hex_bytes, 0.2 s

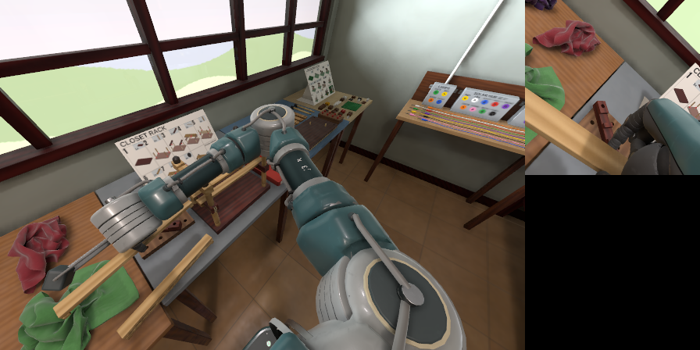R -317 440 199, -5 100 3, -84 -5 54, 13, tips 15 29 124, 15 69 125, 7 45 63, -10 43 56, -22 42 51. Base. Camera 672, 0 70 71, 100 0 0

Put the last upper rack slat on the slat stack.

80374EA35800800800FFF800800800800800800800800800800800800800800800800800800
